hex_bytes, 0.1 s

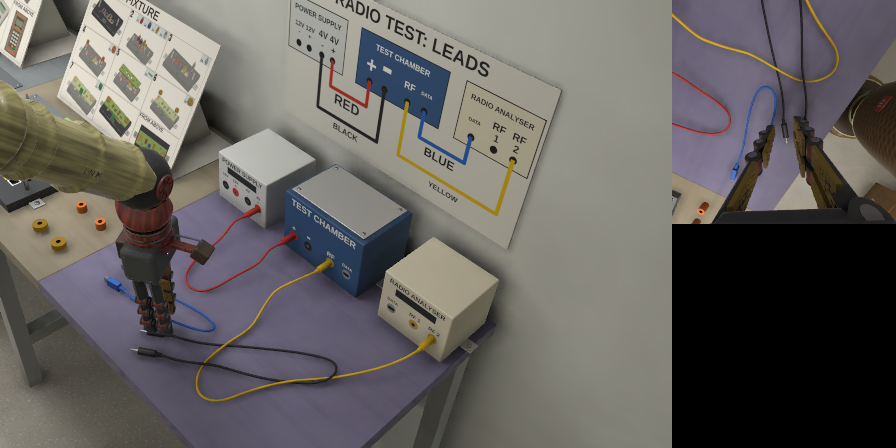R -197 856 741, 3 100 5, -21 5 -98, 29. Camera 918, 6 66 75, 100 -9 0

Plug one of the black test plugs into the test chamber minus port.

7E98028277E17FE7E9C74
